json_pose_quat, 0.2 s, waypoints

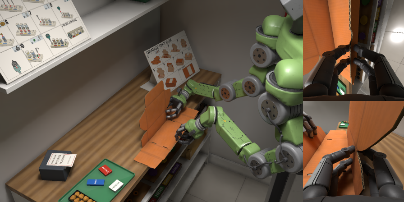R 517 -280 910, 47 86 -19, 88 -46 8, 0, tips 19 -1 142, 18 10 146, -18 5 146, -18 -8 147. L 420 -94 910, 59 -21 -78, -74 27 -62, 0, tips 19 5 145, 18 -7 146, -18 -6 146, -18 6 145. Base. Camera 343 1117 1961, 15 -81 -57, -98 -18 0
{"right": {"position": [0.517, -0.280, 0.910], "rotation": [0.303, -0.646, -0.419, -0.561], "gripper": 0.000, "thumb": [0.019, -0.001, 0.142], "index": [0.018, 0.010, 0.146], "middle": [-0.018, 0.005, 0.146], "ring": [-0.018, -0.008, 0.147]}, "left": {"position": [0.420, -0.094, 0.910], "rotation": [0.190, -0.543, 0.773, -0.268], "gripper": 0.000, "thumb": [0.019, 0.005, 0.145], "index": [0.018, -0.007, 0.146], "middle": [-0.018, -0.006, 0.146], "ring": [-0.018, 0.006, 0.145]}, "base": [0.000, 0.000, 0.000]}

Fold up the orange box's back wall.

{"right": {"position": [0.507, -0.277, 0.905], "rotation": [0.230, -0.606, -0.512, -0.563], "thumb": [0.018, 0.016, 0.132], "index": [0.018, -0.032, 0.116], "middle": [-0.018, -0.032, 0.115], "ring": [-0.018, 0.035, 0.112]}, "left": {"position": [0.422, -0.094, 0.908], "rotation": [0.202, -0.539, 0.768, -0.282], "thumb": [0.019, -0.021, 0.129], "index": [0.018, 0.034, 0.114], "middle": [-0.018, 0.034, 0.115], "ring": [-0.018, -0.031, 0.118]}}
